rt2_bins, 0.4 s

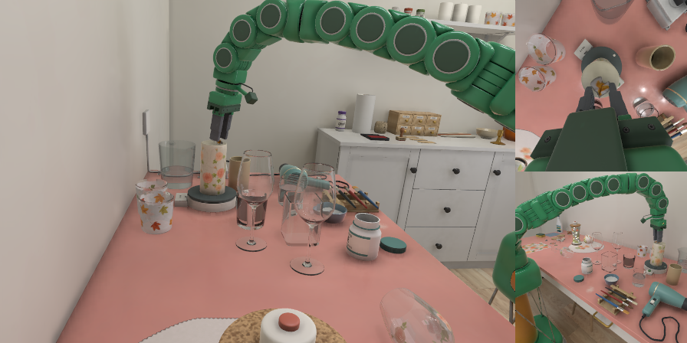R 747 -500 213, 13 -10 -99, -58 -81 0, 30. Camera 786 524 413, -15 -95 -28, -99 13 7

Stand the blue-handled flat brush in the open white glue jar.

0 118 135 150 128 128 128 186
